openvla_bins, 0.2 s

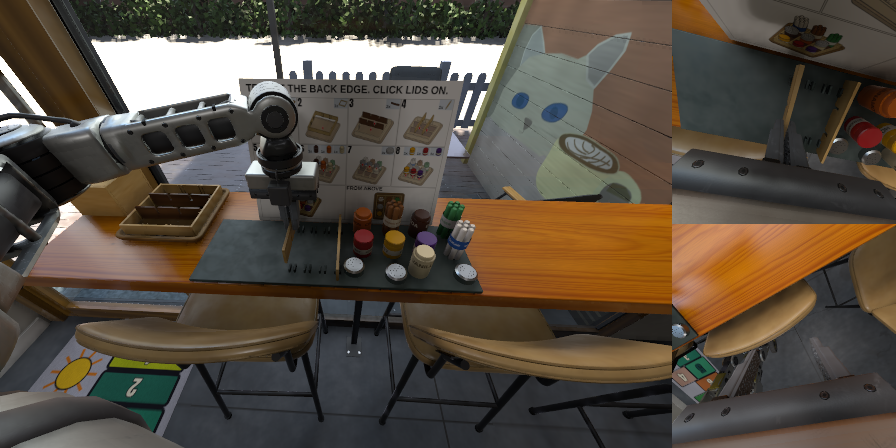R 510 55 269, 0 73 68, 96 20 -22, 70. L -86 -3 476, 0 73 69, 100 3 -4, 4. Base. Head 17 43. Camera 408, 0 -73 -68

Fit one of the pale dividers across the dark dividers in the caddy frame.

128 128 128 128 128 128 163 91 125 128 129 127 127 0 128 128 128 128 128
